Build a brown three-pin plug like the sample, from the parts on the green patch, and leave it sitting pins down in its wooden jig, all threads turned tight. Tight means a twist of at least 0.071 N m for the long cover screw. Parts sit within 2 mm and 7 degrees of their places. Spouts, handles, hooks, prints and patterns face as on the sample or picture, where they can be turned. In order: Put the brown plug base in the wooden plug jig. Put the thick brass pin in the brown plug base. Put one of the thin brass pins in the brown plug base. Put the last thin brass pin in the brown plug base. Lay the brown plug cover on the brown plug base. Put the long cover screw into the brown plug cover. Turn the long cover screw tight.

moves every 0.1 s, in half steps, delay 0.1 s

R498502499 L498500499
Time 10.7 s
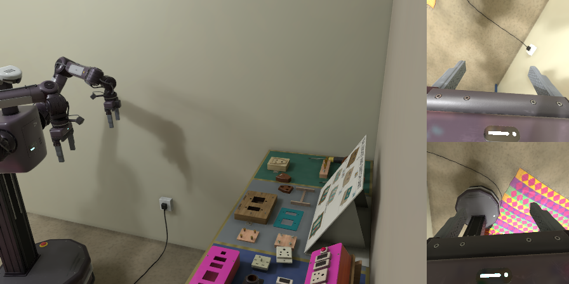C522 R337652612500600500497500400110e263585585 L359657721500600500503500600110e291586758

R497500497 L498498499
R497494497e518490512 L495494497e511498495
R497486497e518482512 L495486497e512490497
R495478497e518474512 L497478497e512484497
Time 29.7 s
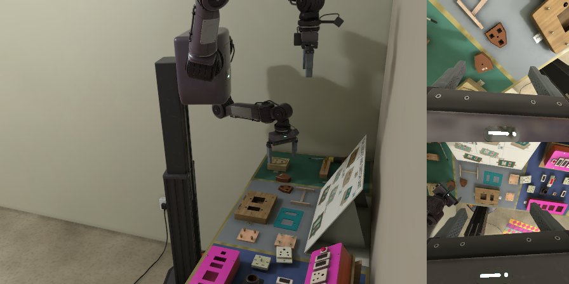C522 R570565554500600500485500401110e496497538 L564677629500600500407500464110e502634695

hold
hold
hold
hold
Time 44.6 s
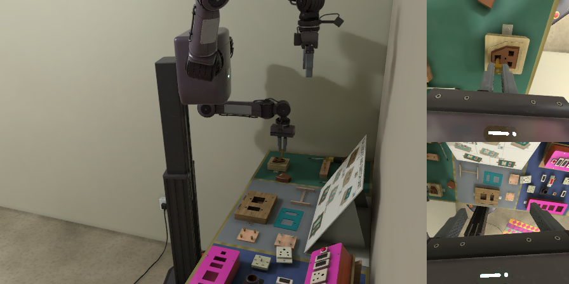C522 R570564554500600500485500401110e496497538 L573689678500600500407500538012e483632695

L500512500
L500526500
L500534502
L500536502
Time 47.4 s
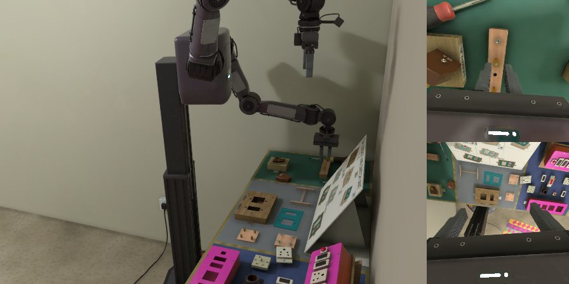C522 R570565554500600500485500401110e496497538 L621696659499600501407499537022e533626682

hold
hold
hold
hold
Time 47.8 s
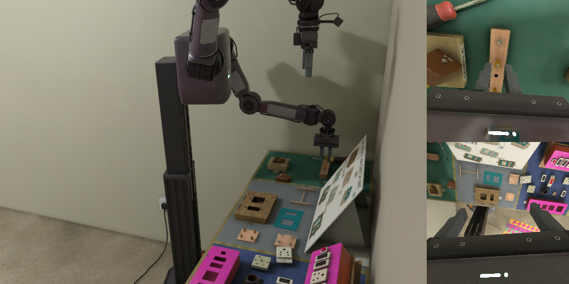C522 R570564554500600500485500401110e495497538 L621697659500600500407500537022e534626682

L500510502
L498520502500502500500
L498520502
L498514502
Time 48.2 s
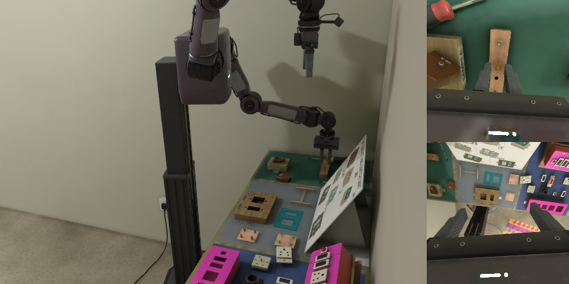C522 R570565554500600500485500401110e496497538 L621700659500600500407500537022e535626682

L498506502
hold
hold
L498500502500500500484
hold
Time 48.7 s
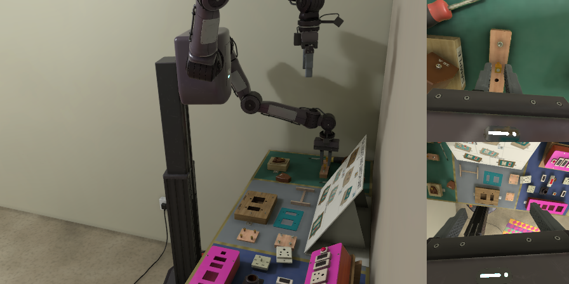C522 R570564554500600500485500401110e496497538 L621702659500600500407500538022e535625682

hold
hold
hold
hold
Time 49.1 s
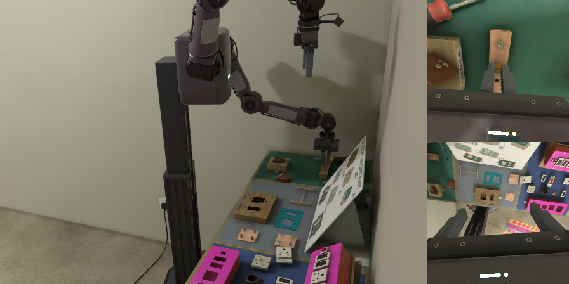C522 R570564554500600500485500401110e496497538 L621702659500600500407500538010e535625682

L498496502
L498482502
L495464503
L482444509
L463434513
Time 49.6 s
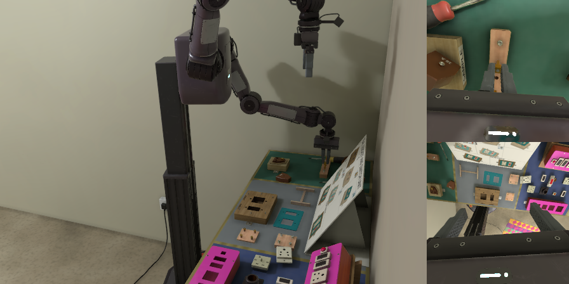C522 R570565554500600500485500401110e496497538 L621698659500600500407500538010e534626682

L432452523
L408474533
L395490536
L395498536
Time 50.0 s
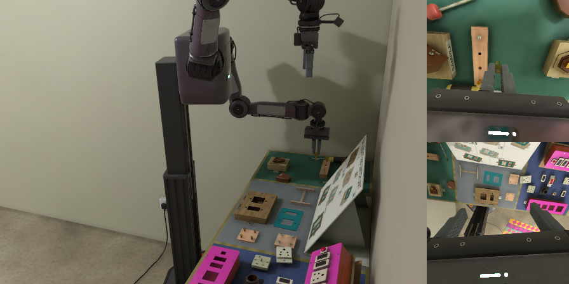C522 R570565554500600500485500401110e495497538 L607688664501600500407500538010e519632687

L395502536
L397502537
L397502537
L399502535
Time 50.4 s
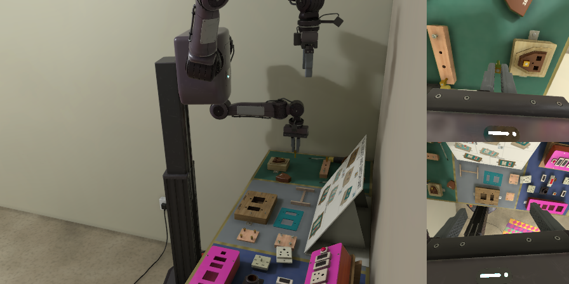C522 R570564554500600500485500401110e496497538 L584687671500600500407500538010e496634693

L417506528
L438512522
L467512512
L489512504
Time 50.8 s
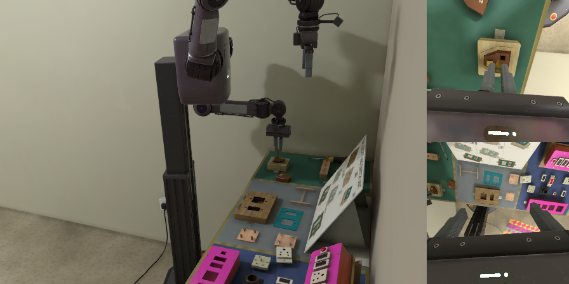C522 R570564554500600500485500401110e496497538 L566689678500600500407500538010e478630697

hold
hold
hold
hold
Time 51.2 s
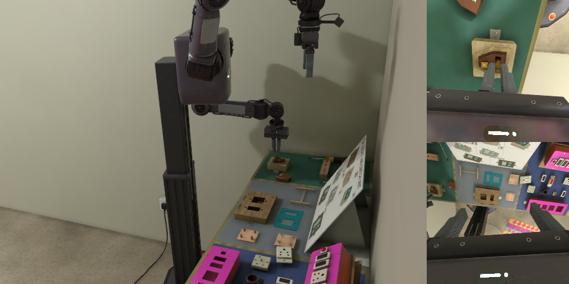C522 R571565554500600500485500401110e496497538 L565691678500600500407500538010e476629697

hold
hold
L500512500
L500524500
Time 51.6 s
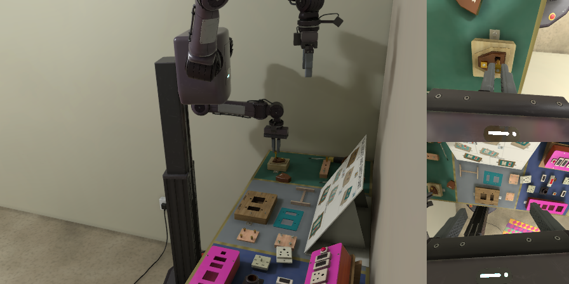C522 R570564554500600500485500401110e496497538 L565690678500600500407500538010e476629697

L498532502
L498532502
L498526502
L498520502
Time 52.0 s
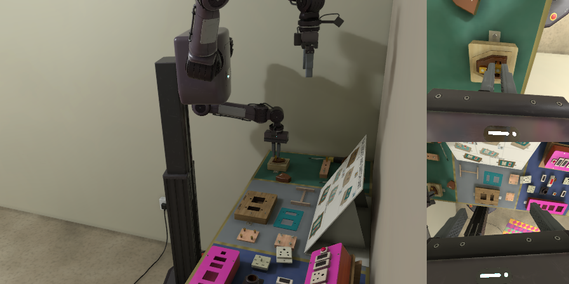C522 R570565554500600500485500401110e496497538 L565697678500600500407500538010e477630696

L498514502
L498510502500500500510
L500506502500498500506
hold
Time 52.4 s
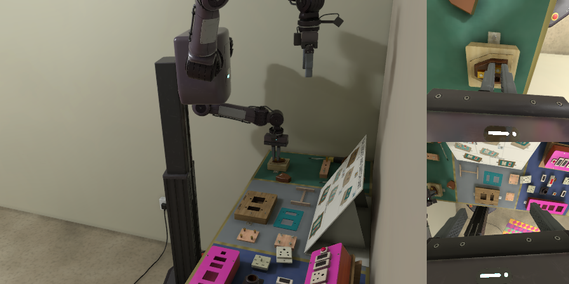C522 R570564554500600500485500401110e496497538 L565701678500600500407500538010e477630696

L498500502500500500500
hold
hold
hold
hold
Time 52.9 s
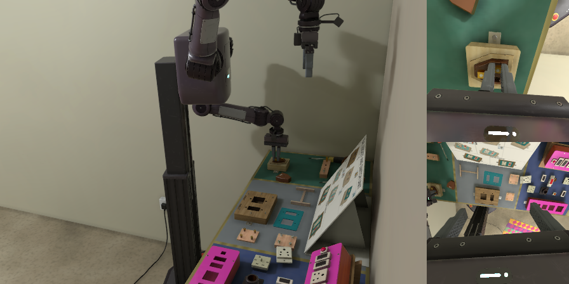C522 R570564554500600500485500401110e496497538 L565701678500600500407500537012e478630696

L498496500
L500482500
L508468502
L540468502
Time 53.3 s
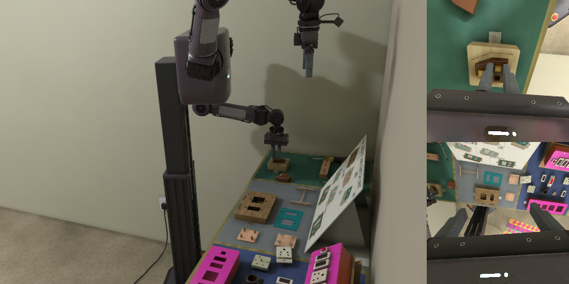C522 R570564554500600500485500401110e496497538 L565698678500600500407500537016e477630696

L575476501500500500506
L598486501
L606494501
L606498499
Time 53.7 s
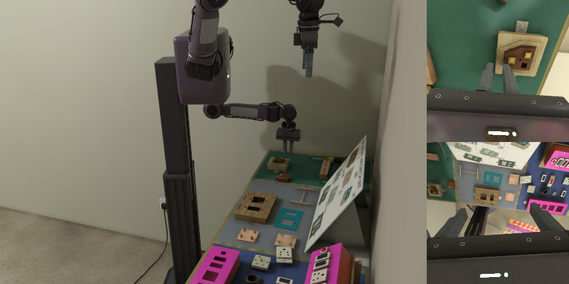C522 R570564554500600500485500401110e496497538 L583694678500600500407499537016e491633693

L604498500
L604498502
L604498500
L604498500
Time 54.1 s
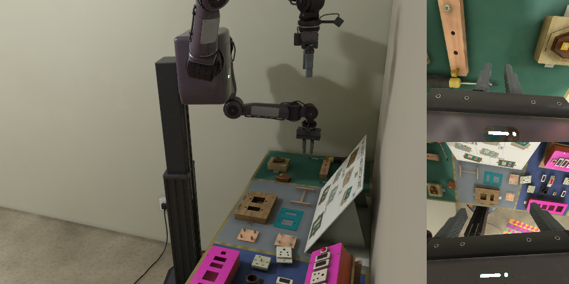C522 R570564554500600500485500401110e496497538 L607694678499600500407499537022e514633689

L598500501
L575506501
L549510501
L522510502
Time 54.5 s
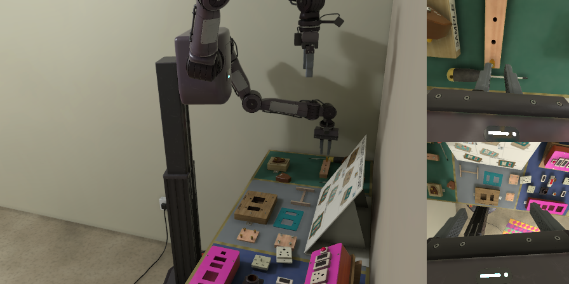C522 R571565554500600500485500401110e496497538 L626696677499600500407499537022e536626687

L504506503
L496504501
hold
hold
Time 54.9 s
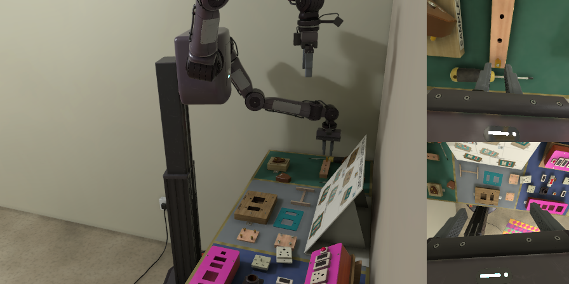C522 R570564554500600500485500401110e495497538 L628697678500600500407500537022e540624686

hold
L500508502e509496506
L498518502e511494506
L498520502
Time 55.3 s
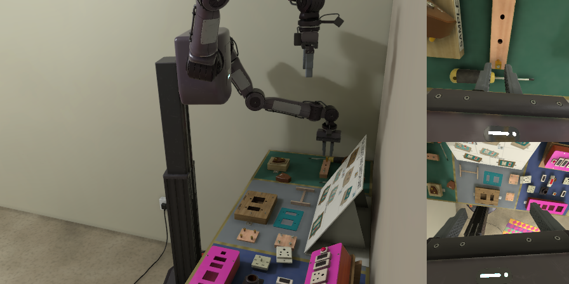C522 R570565554500600500485500401110e496497538 L628699678500600500407500537022e540623687

L498514502
L498506502
hold
hold
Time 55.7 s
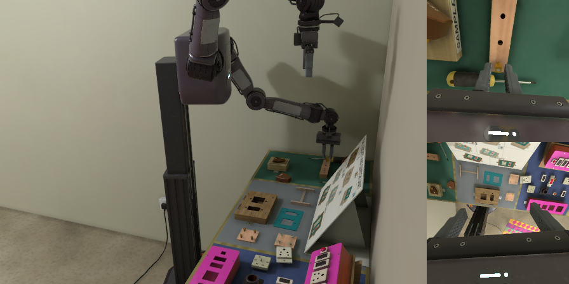C522 R570564554500600500485500401110e495497538 L628702678500600500407500537022e541623687

L496500501500500500485
hold
hold
hold
hold
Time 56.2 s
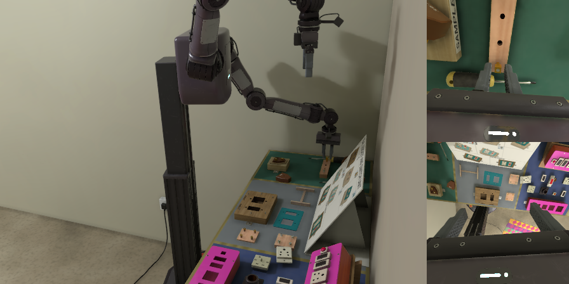C522 R570564554500600500485500401110e495497538 L628702678500600500407500537015e541623687

hold
L498494502
L498484502
L496468501
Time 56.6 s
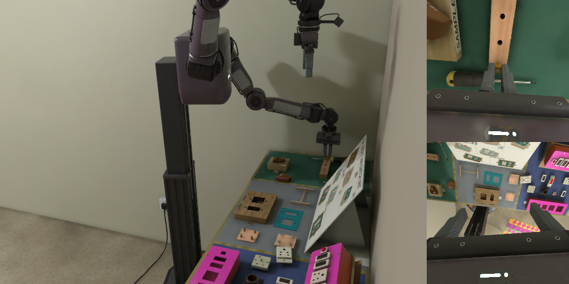C522 R570564554500600500485500401110e496497538 L628701678500600500407500537010e541623687

L487450502
L475440503
L446450506
L416468510
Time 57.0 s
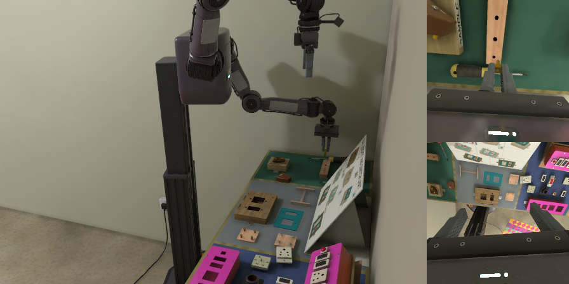C522 R570564554500600500485500401110e495497538 L625690678500600500407500537010e536626688

L402484511
L400494511
L400500511
L400502511
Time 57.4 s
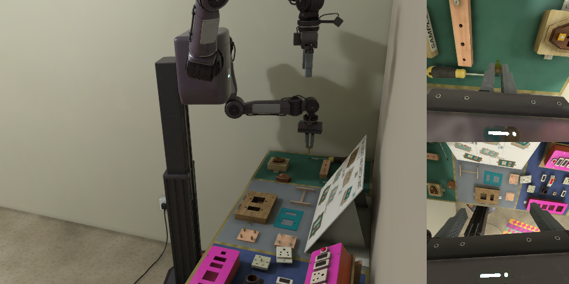C522 R570564554500600500485500401110e496497538 L603687680500600500407500537010e516633690

L400502511
L400500511
L402502511
L408504510
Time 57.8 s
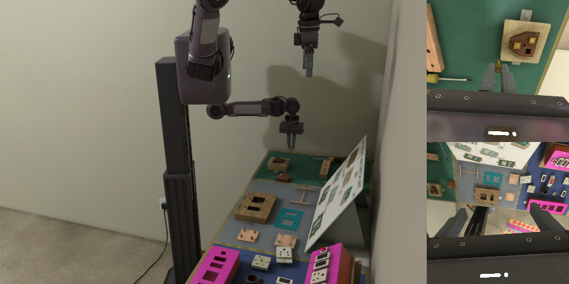C522 R570564554500600500485500401110e496497538 L582687682500600500407500537010e494634692

L427508508
L450512506
L475512503
L493510503
